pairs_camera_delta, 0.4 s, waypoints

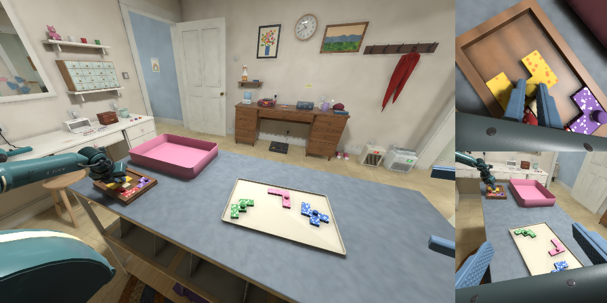R 294 73 205, -65 -10 75, 61 -67 43, 110. L -483 128 682, -14 52 84, 96 -13 24, 16. Base. Camera 487, 0 -88 -48

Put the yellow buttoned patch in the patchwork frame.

R: position x=+0 y=+0 z=+0 | L: position x=+0 y=+2 z=+0 rotation rx=+0.0 ry=+0.2 rz=+0.9 grip=+15 | base forward=+0 left=+0 turn_left=+0.0
